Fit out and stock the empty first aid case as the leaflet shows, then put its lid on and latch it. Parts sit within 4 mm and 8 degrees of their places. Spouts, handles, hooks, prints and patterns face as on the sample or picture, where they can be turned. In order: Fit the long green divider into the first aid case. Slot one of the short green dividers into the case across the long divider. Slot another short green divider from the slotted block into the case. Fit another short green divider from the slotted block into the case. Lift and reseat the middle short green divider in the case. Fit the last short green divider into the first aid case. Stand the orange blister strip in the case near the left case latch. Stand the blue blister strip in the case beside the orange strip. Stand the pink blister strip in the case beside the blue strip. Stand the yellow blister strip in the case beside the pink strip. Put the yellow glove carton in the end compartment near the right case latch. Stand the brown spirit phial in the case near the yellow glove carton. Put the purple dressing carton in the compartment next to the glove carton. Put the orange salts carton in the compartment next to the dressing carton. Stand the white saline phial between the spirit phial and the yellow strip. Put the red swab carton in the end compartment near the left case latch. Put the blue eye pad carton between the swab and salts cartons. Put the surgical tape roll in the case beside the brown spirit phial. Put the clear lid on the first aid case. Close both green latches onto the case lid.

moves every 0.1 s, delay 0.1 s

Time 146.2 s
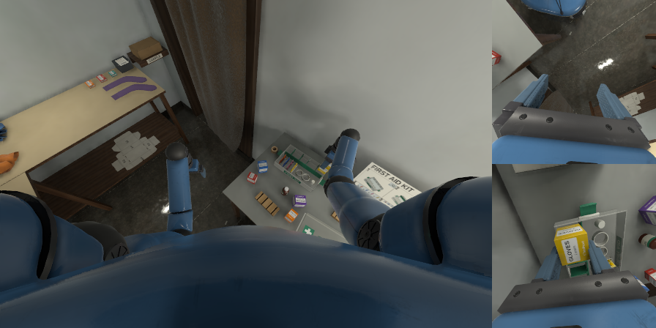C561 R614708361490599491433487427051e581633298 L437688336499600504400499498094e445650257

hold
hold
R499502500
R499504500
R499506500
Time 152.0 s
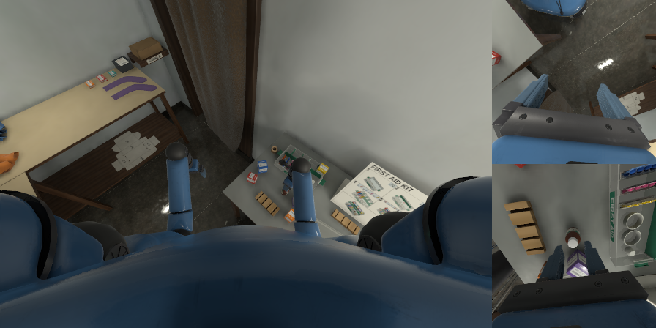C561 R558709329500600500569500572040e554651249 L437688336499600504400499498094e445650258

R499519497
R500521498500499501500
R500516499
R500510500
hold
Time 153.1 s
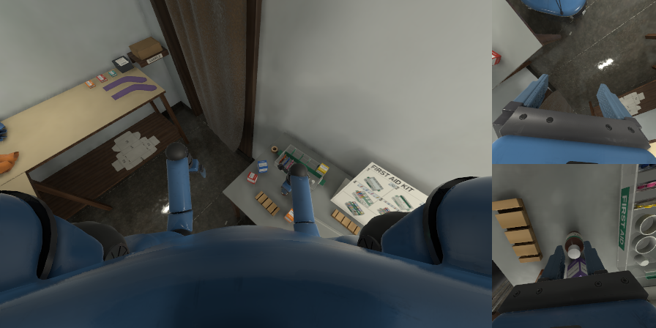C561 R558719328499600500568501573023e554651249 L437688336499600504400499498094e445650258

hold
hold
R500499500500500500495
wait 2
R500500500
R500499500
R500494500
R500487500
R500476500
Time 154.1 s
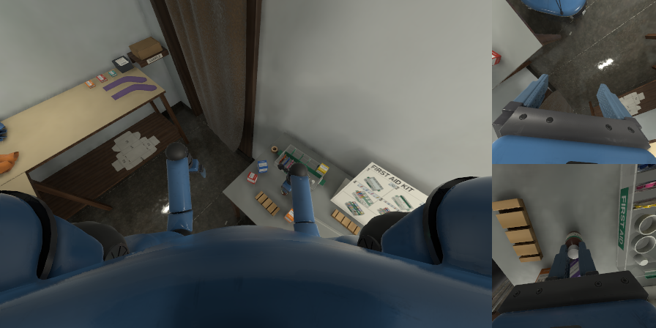C561 R558718328499600500568501573021e554651249 L437688336499600504400499498094e445650258

R500466500
R501462500500498500500
R503463501500493500500
R507471505500485500500
R511481508500476500500
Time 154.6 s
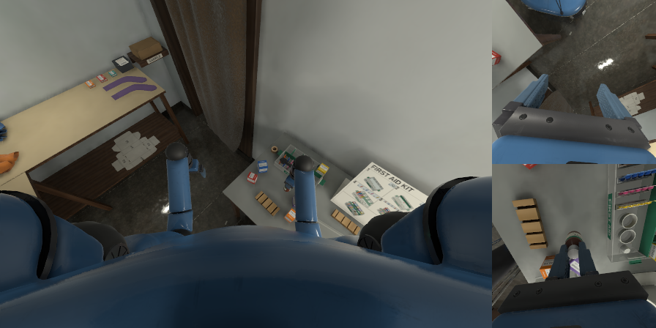C561 R558700329499600500565500576021e554651249 L437688337499600504400499498094e446650258

R515490511500467499500
R518496512500461499500
R519499513500459500500
R519500512500458500500
R519500512500457500500
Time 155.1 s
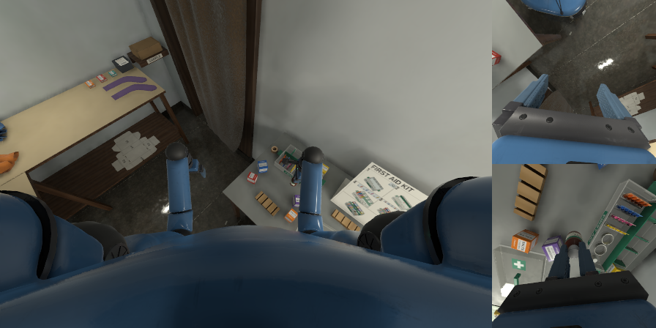C561 R567695334499600500507500600021e555651257 L437688336499600504400499498094e445650258

R519500513500457500500
R519500513500458499500
R519499513501458499500
R519499513500457500500
R519500512500457500500
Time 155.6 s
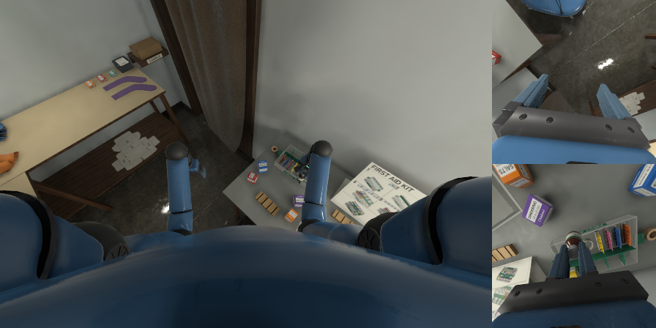C561 R578695341500600500432500573021e558649265 L437688336499600504400499498094e445650258

R519500512500458500500
R519500513500458500500
R518501512500459500500
R516504511501463500500
R512512508501472500500
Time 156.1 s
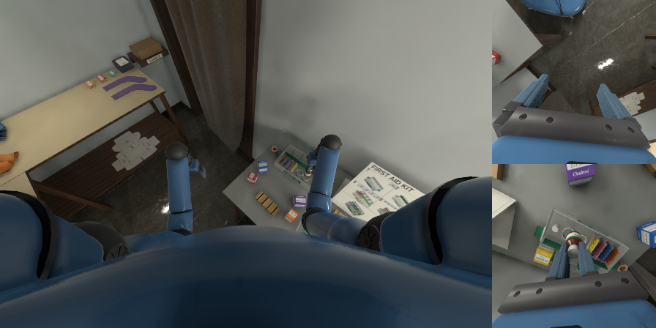C561 R588696348499600499400499501021e563647274 L437688336499600504400499498094e445650258

R509521505500481499500
R505526503500489499500
R501527501
R499522500
R499514500
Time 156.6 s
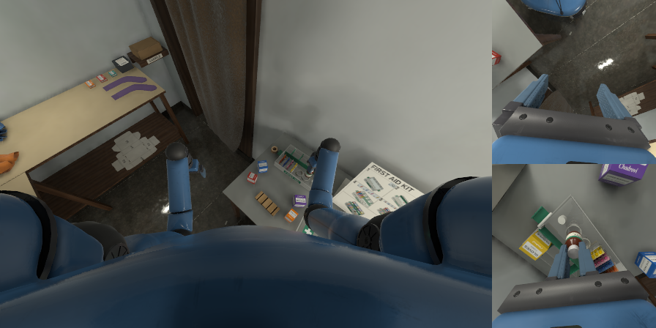C561 R593709351500600499405500469021e564646277 L437688336499600504400499498094e445650258

hold
R500501499
hold
hold
R501501499
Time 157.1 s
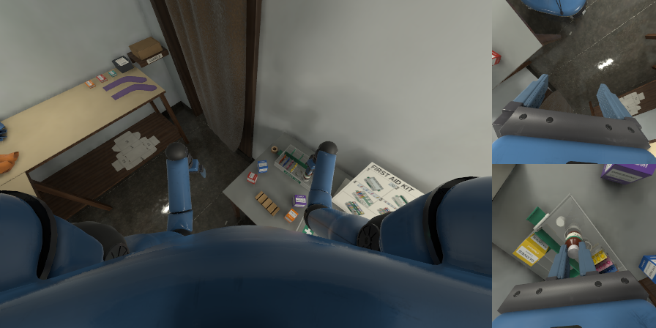C561 R593711351500600500405500469021e564646277 L437688336499600504400499498094e445650258

R501504498501499500500
R501506498
R501508499
R500510500
R500510500
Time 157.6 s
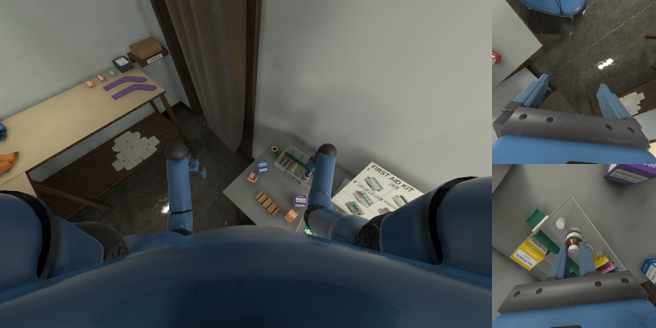C561 R593715350500600500405500468021e564646276 L437688337499600504400499498094e445650258

R500508500
R500505500
R500502500
hold
hold
R500500499500500500511
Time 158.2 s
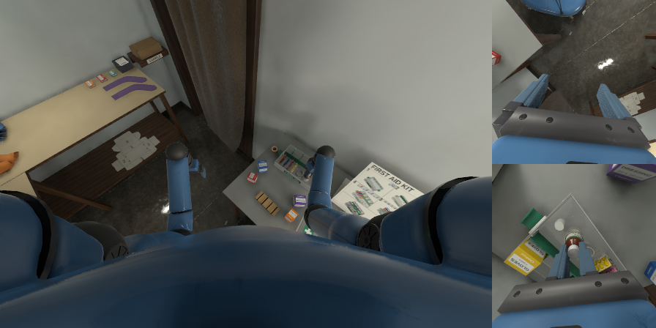C561 R593718351500600501405500468021e564646277 L437688337499600504400499498094e445650258

hold
R500500500
hold
hold
hold
R500496500
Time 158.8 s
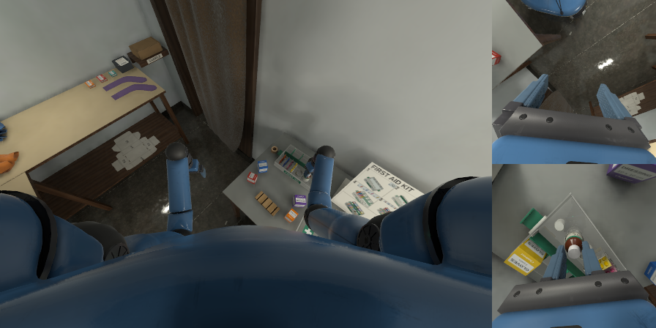C561 R593718351500600500405500468032e564646277 L437688336499600504400499498094e445650258

R500491499
R499486496500504500540
R497481493500511500500
R494482487500520500500
R490487479500529501500
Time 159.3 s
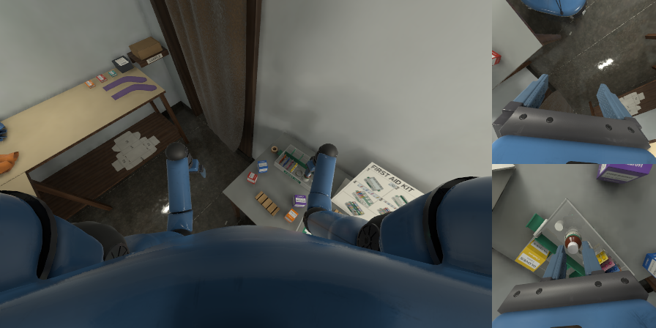C561 R592710347500600501401500485032e563648272 L437688336499600504400499498094e445650258

R488492474500537501500
R488495472499541500500
R487497471499542500500
R487497471500543500500
R487497472500543500500
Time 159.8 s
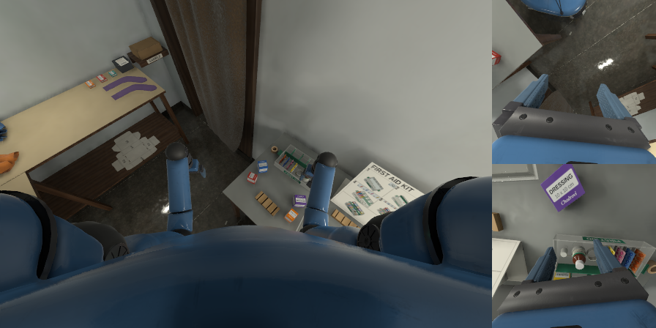C561 R585707334500600500414500551072e558650260 L437688337499600504400499498094e445650258

R487497471500543501500
R487497471500543501500
R487498471500543500500
R488500474499539500500
R491504479499531501500
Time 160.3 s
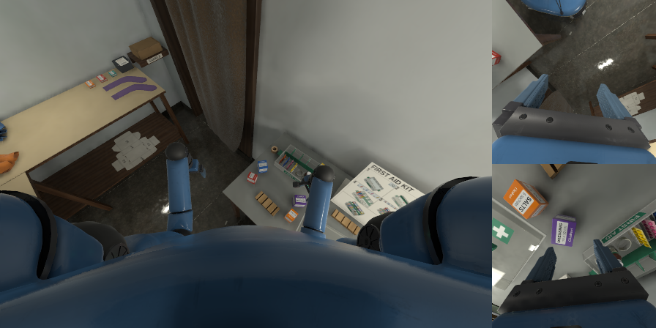C561 R577706316500600500486500599072e551650241 L437688337499600504400499498094e445650258

R494506486500522500500
R496507492500513500500
R498505497500505500500
hold
R500501500
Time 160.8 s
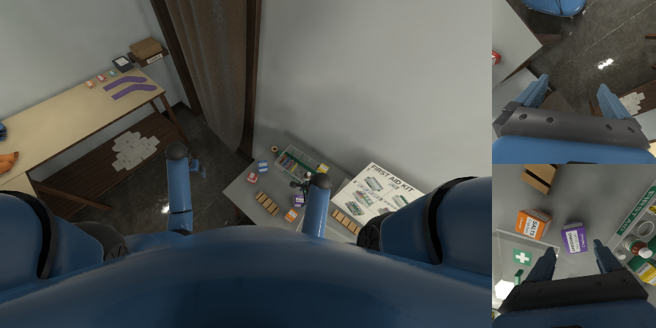C561 R575709312500600500509500600072e550650236 L437688337499600504400499498094e445650258

hold
hold
R500507501
R499516502
R499522502
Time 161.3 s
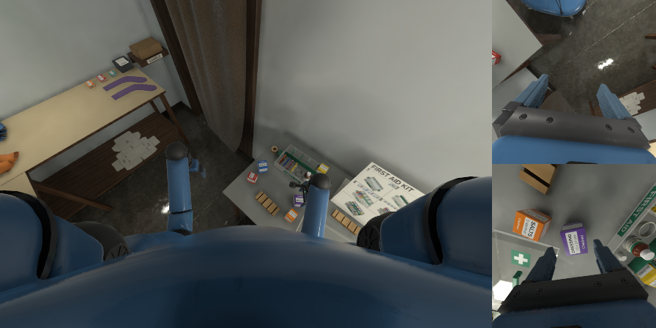C561 R575711312500600500509500600072e550650237 L437688337499600504400499498094e446650258

R500523501
R500518500
R500512500
R500506500
hold
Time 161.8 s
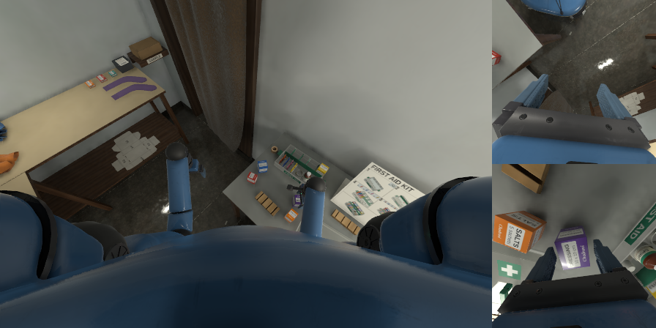C561 R575721313500600500508500600072e550650238 L437688336499600504400499498094e445650258

hold
R500499499500501501475
hold
R500500500500500500500
hold
hold
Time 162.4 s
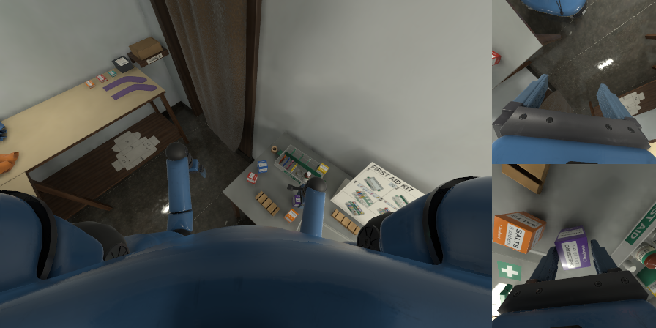C561 R575721313499600500509500600055e550650238 L437688336499600504400499498094e445650258

hold
hold
R500500500500500500497
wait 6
R500494500
R500487500
R500478500
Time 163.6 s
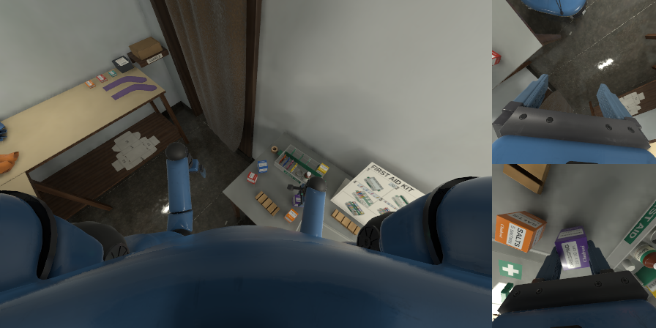C561 R575719313499600500509500600049e550650238 L437688336499600504400499498094e445650258

R500469500
R500464501500498500500
R502462503500495500500
R505468510500488500500
R508478517500480500500
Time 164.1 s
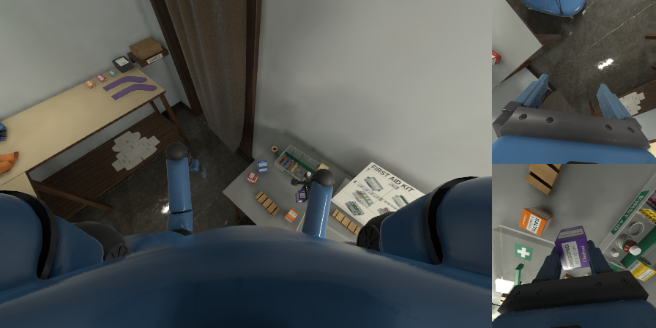C561 R576701314500600501503500600049e550650238 L437688337499600504400499498094e446650258

R512487524499471500500
R515494529499464500500
R517497532500461500500
R517498532500460500500
R516498531500459500500
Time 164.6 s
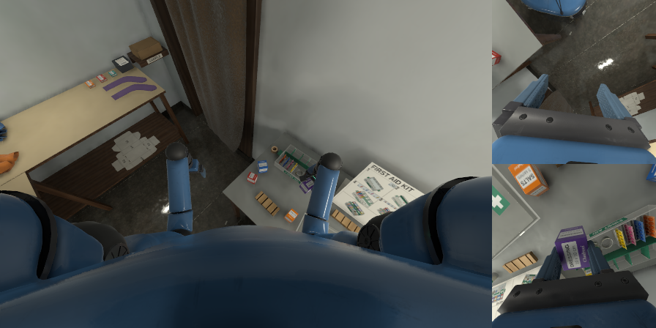C561 R583696329499600500443500582049e555651253 L437688336499600504400499498094e445650258

R516498531501459500500
R516498532501459500500
R516498532500459499500
R516498532500460499500
R516498532500460500500
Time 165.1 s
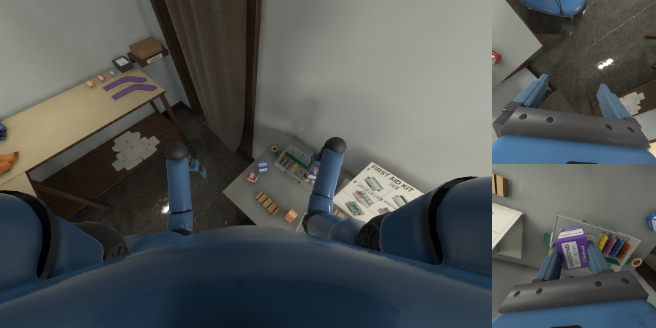C561 R593695348500600499401500510049e564647275 L437688336499600504400499498094e445650258

R517498532501459500500
R516498531501459500500
R515499530500461500500
R514502528500465500500
R511507521500473500500
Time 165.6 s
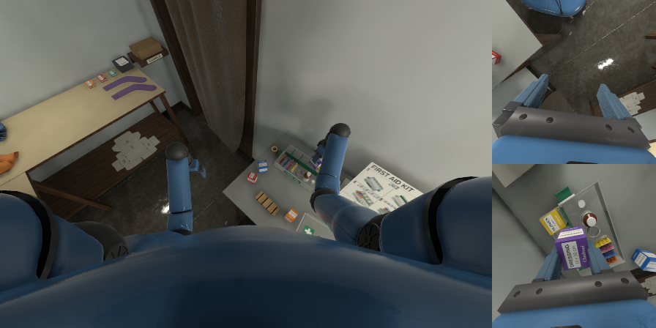C561 R602695364500600499416499445049e570641289 L437688336499600504400499498094e445650258

R507510514501481500500
R504510507501489499500
R502508503
R500505500
R499501499500500500500
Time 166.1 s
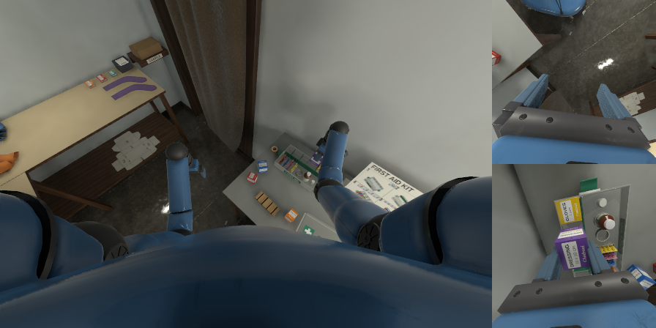C561 R605701370500600500433500426049e573636296 L437688336499600504400499498094e445650258

hold
R500500500
hold
R501503500
R501507499501501501500
R501514499
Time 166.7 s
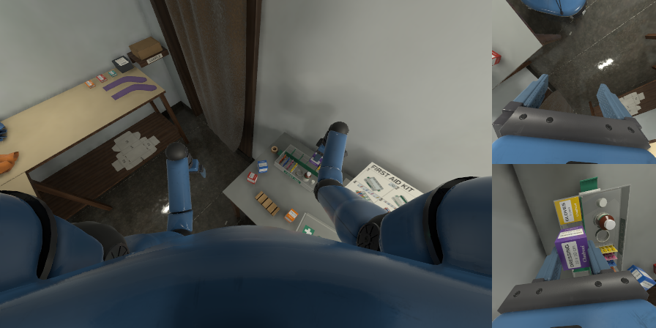C561 R605701370500600499433500426049e574636296 L437688336499600504400499498094e445650258

R500520499500500500500
R500517500
R500512500
R500511500
R500512500
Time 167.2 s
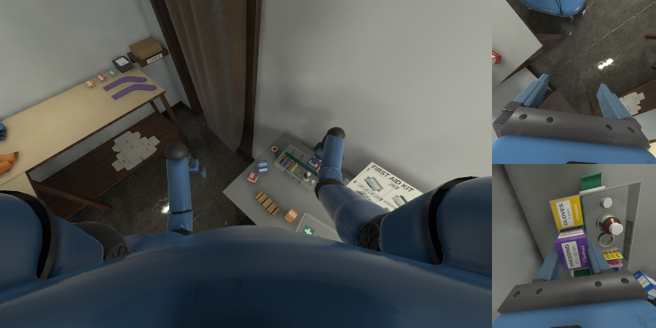C561 R605710369500600500433500426049e574635297 L437688336499600504400499498094e445650258

R500514500
R500515500
R500514500
R500511500
R500507500
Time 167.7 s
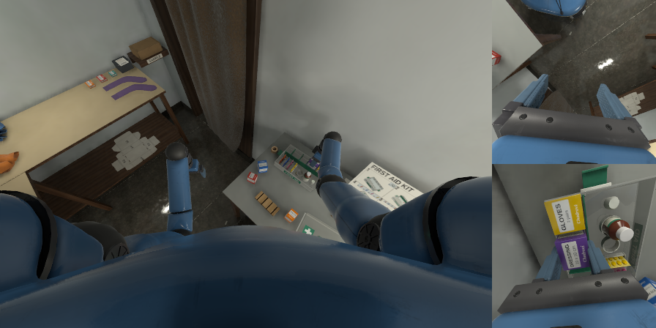C561 R605718369500600500433500426049e575633300 L437688336499600504400499498094e445650258

R500504500
hold
hold
hold
R500500499500500500511
hold
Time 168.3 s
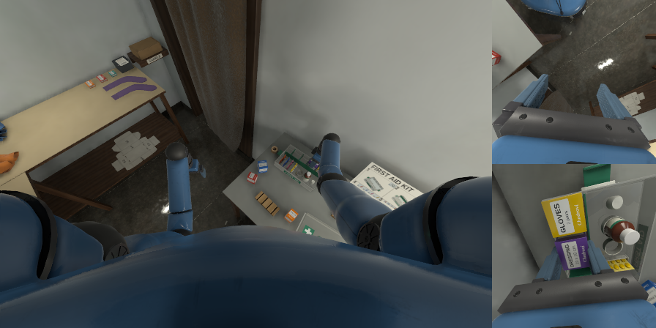C561 R605720370500600500433500426049e576632301 L437688336499600504400499498094e445650258

R500500500
hold
R500496500
R500491500
R500483499500501500500
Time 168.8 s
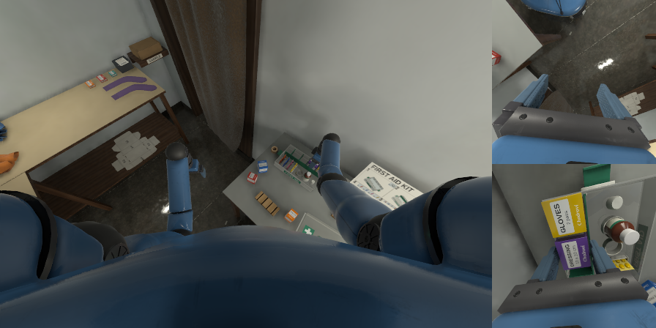C561 R605720369500600500433500426060e576633300 L437688336499600504400499498094e445650258

R499473497500502500500
R496470493500507500512
R492474486500516500500
R487482479500525500500
R483490472500534501500
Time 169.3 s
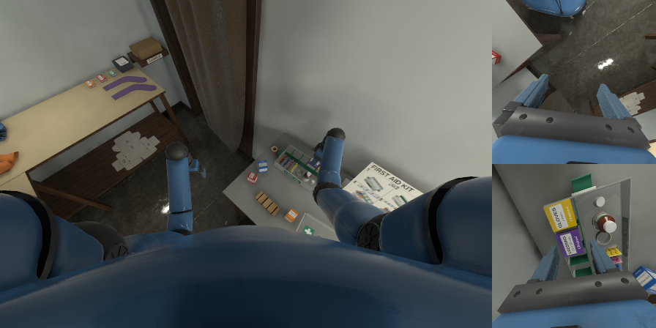C561 R603706366500600501423500436060e572638293 L437688336499600504400499498094e445650258

R480496467499540501500
R479498465499542500500
R479499465500542500500
R479499465500542501500
R479499465499543501500
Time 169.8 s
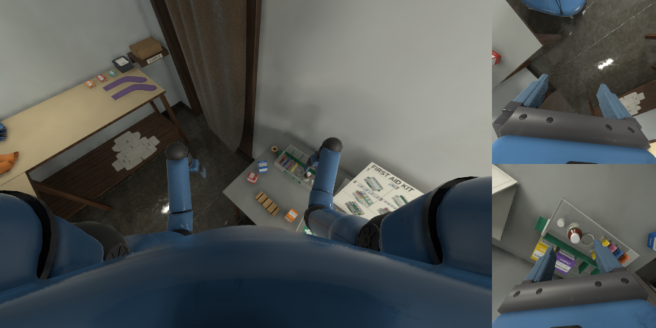C561 R592703349500600501400500504072e563647274 L437688336499600504400499498094e445650258

R479499465499543500500
R479499465500542500500
R480498465500542501500
R480498464500542501500
R481498463499542500500
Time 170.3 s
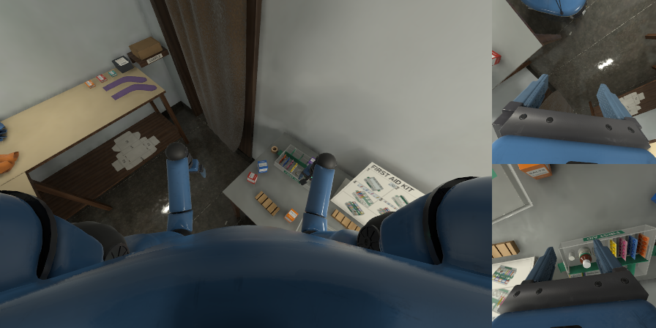C561 R581702329500600501435500576072e555651253 L437688336499600504400499498094e445650258

R481498463499543500500
R481498464500543501500
R481498464500542501500
R481498464500542500500
R482500465500540500500
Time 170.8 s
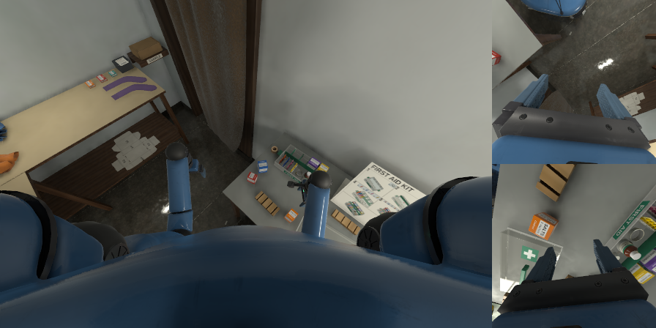C561 R570701309500600500511500599072e549649232 L437688336499600504400499498094e445650258

R483503468500537500500
R486509475500530500500
R491515483499521501500
R495516490499512501500
R498514496
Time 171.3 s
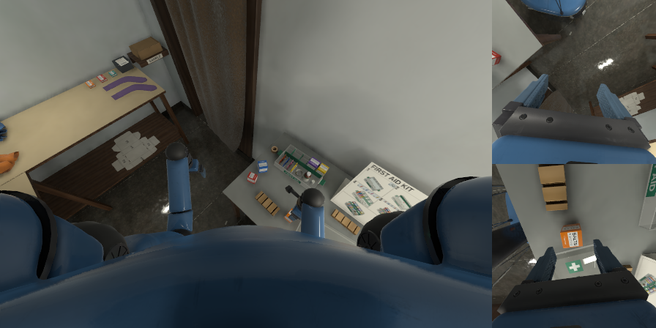C561 R561706293500600500568500573072e549643214 L437687337499600504400499498094e446650258

R500510500
hold
hold
hold
hold
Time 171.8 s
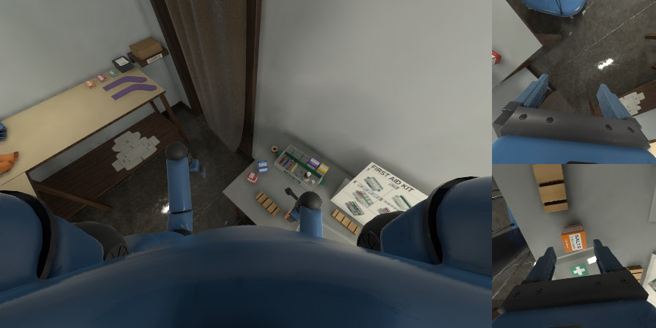C561 R561709293500600500569500572072e549643214 L437688336499600504400499498094e445650258

R500507501
R500516501
R500521501
R500523501501500500500
R500519500
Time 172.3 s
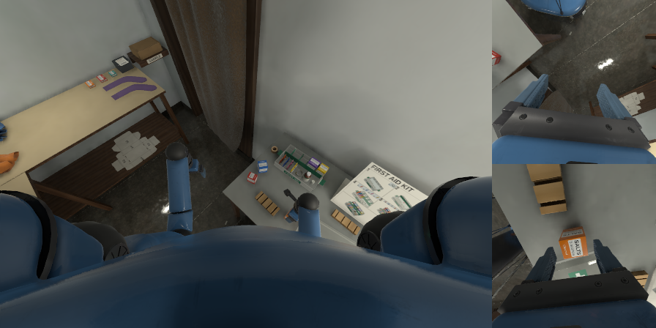C561 R561716293500600500569500572072e549644215 L437688336499600504400499498094e445650258

R500511499
R500505500
hold
hold
R500499500500500500475
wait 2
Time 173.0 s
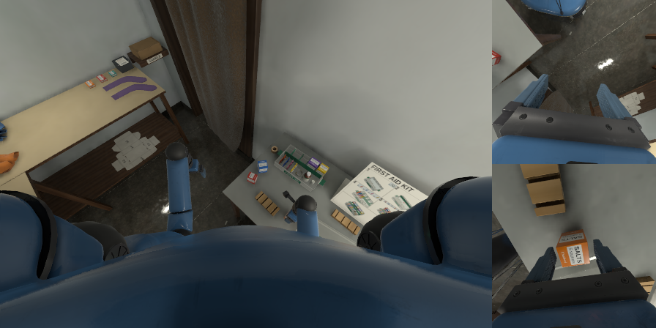C561 R561721293500600500569500572072e549644216 L437688336499600504400499498094e445650258

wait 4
R500500500
R500500500500500500497
hold
hold
R500495500
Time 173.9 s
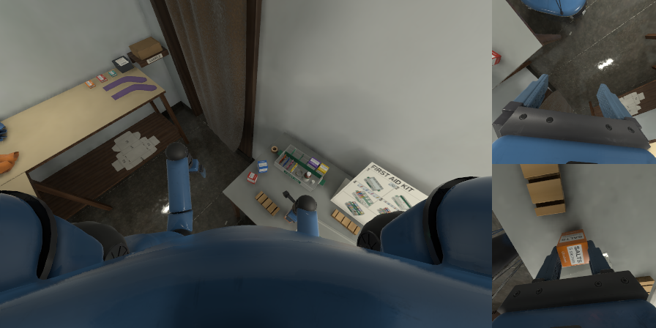C561 R561721293500600500569500572049e549644216 L437688337499600504400499498094e445650258

R500488500
R500478500
R500469500
R501463502
R502462506
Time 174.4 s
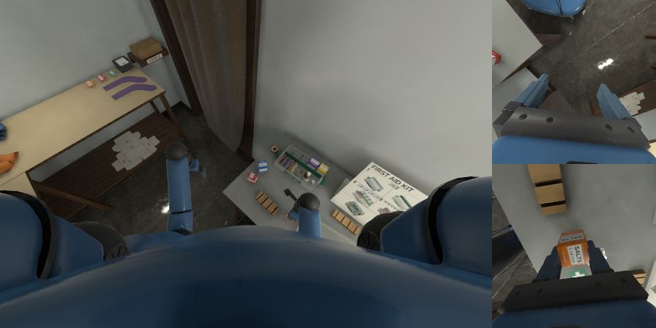C561 R561712293500600501569500572049e549643215 L437688336499600504400499498094e445650258

R506469517
R511478529
R516487542
R519494550
R520497555
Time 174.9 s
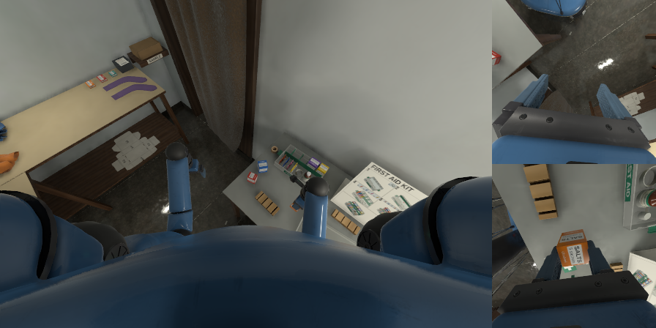C561 R567697309500600501569500572049e551649235 L437687337499600504400499498094e446650258

R521498556500499500500
R521498555
R521497555
R520497555
R520497555
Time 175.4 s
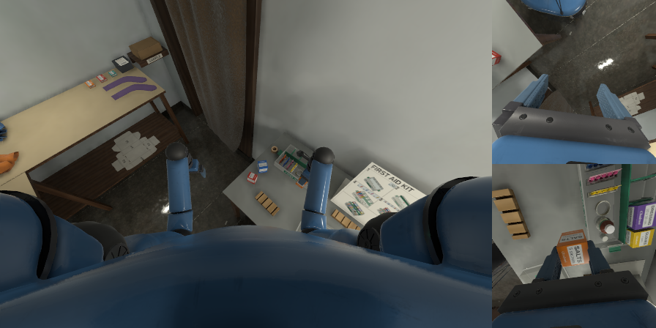C561 R579695340499600500568501573049e559649267 L437687337499600504400499498094e445650258

R521498555501499499500
R521498555
R519499552
R517502547
R514507537
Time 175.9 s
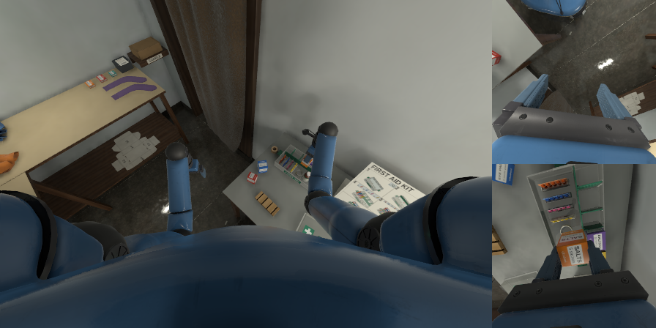C561 R589695367500600500568500573049e566641290 L437688336499600504400499498094e445650258

R509510526501499500500
R504511513
R501509504
R500505500
hold
